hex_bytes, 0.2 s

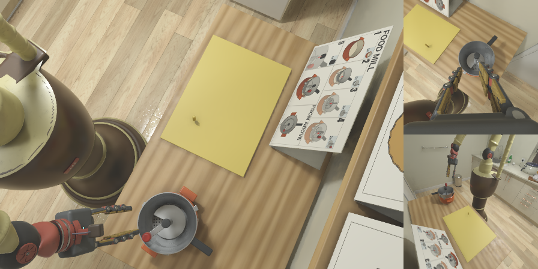R -187 831 -43, 50 86 10, 18 1 -98, 46. Camera 1988, 0 98 21, 100 0 0

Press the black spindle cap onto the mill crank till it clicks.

done
